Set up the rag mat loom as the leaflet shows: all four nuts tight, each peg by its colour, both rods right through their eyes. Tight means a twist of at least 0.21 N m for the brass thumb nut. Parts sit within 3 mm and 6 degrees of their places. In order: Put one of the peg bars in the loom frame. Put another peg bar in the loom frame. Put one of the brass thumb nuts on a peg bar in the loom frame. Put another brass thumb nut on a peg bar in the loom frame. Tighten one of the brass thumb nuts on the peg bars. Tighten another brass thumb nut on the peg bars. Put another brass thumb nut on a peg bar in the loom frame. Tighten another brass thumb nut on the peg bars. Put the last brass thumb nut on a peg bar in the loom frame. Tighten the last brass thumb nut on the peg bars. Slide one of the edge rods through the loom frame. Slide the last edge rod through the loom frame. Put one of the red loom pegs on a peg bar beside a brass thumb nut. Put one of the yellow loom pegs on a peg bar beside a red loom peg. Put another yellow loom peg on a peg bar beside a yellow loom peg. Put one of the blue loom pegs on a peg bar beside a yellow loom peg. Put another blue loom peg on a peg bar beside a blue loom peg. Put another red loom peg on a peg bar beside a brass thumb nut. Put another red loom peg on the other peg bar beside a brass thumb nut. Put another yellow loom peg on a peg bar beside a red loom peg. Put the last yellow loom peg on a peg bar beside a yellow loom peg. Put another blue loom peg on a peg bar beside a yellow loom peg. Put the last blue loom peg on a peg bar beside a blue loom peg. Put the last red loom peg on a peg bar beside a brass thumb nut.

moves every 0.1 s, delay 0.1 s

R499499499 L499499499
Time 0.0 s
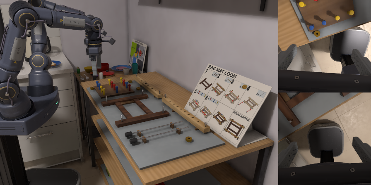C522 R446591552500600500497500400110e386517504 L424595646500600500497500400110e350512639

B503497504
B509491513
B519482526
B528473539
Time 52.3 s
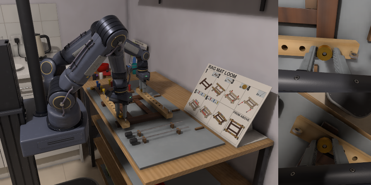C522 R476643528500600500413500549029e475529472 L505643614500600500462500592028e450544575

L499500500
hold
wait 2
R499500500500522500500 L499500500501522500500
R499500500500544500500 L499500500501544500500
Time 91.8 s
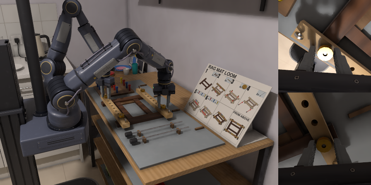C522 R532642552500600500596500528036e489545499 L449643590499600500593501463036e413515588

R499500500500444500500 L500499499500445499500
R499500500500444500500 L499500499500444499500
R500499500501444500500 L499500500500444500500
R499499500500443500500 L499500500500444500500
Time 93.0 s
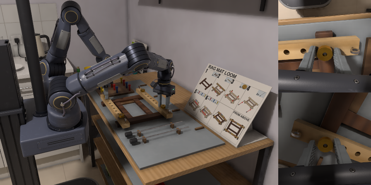C522 R532642551499600500419500559036e497556487 L449643590500600500473500596036e418519560

R499499500500499499500 L499500500500499500500
L499500500
hold
hold
hold
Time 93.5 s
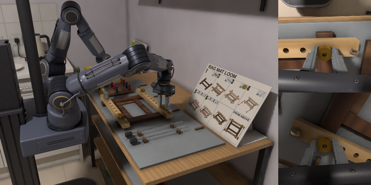C522 R531643552500600500419500558029e497557487 L449643590500600500472500596027e419519560

R500499499500524500500 L499500500500523500500
R500499499500547500500 L499500500500547500500
R500499499499556500500 L499500500500556500500
R500499499499556500500 L499500500500556500500
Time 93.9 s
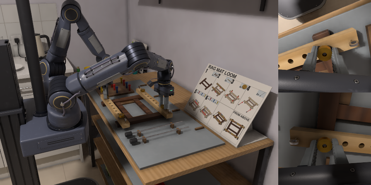C522 R532643552500600500459499591029e495554489 L449643590500600500525500597027e417517567

R500499499499558500500e495493508 L499500500500556500500
R500499499499557499500 L499500499500556500500
R500499499499557499500 L499500499500556500500
R500499499499557500500 L499500499500556500500
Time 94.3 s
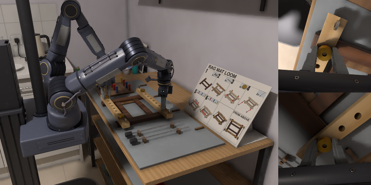C522 R532643552500600500541500591029e493550492 L449643590500600500589500546027e415515577

R500499500500557500500 L499500499500556500500
R500499500500556500500 L498500499499555500500
R500499500499556500500 L498500499499555500500
R500499500499556500500 L498500499500556500500
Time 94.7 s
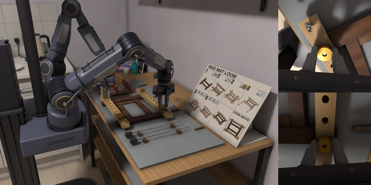C522 R531643551500600500595500531029e490546496 L450643590500600500594500465027e413515587

R501499500500557500500 L498500499500556500500
R501499500500557500500 L498500499500556500500
R501499500500557500500e495495511 L498500499500556500500
R501499500500557499500 L497500499500555500500
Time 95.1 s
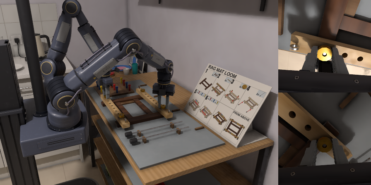C522 R531643551499600500586501450029e487543501 L450643590500600500536500407027e412516595

R501499500500557499500 L497500499500556501500
R501499500500556499500 L497500499500555501500
R501499500500557499500 L497500499500556501500
R501499500500557499500 L497500500500556501500
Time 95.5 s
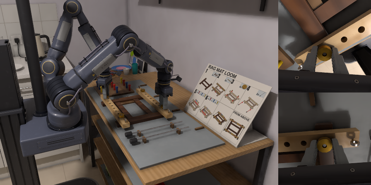C522 R531643552499600500521500402029e484541507 L450643590500600500455500411027e411517603

R501499499500557500500 L497500500500557500500
R501499499499557500500 L497500500500556500500
R501499499499558499500 L497500500501556500500
R501499499499557499500 L498500500501555500500
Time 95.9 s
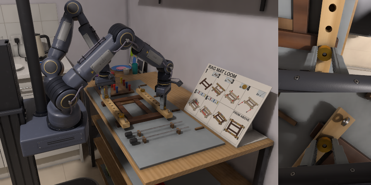C522 R531643552499600500440500420029e479539513 L450643590500600500403500475027e410520610

R501499499499556499500 L498500500501555500500
R501499499499556500500e493502514 L498500500500556500500
R501499499500556500500 L498500500500556500500
R501499499500558499500 L498500500500557500500
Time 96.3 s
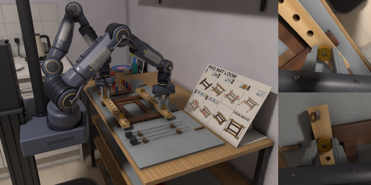C522 R531643552499600500401499490029e476539519 L450643590500600500416500554027e409523616

R501499499499557499500 L498500500500556500500
R501499499499556500500 L498500500500555500500
R501499499500557500500 L498500500500556500500
R500499499500553499500e487506522 L499500500500553500500
